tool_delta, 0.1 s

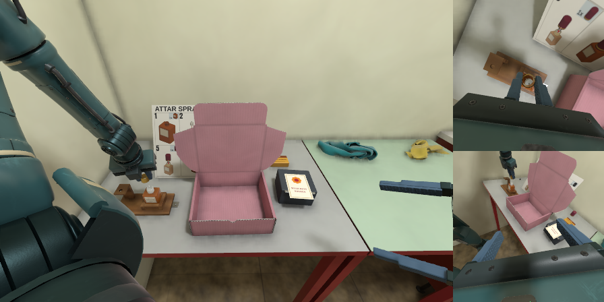R 269 274 182, -68 45 58, 43 -39 81, 110. L -268 421 431, -9 92 37, 97 0 24, 25. Base. Head 34 36. Camera 555, 0 59 80, 100 0 0

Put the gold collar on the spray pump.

R500500500500500500500 L484506507499500502476 B500500500
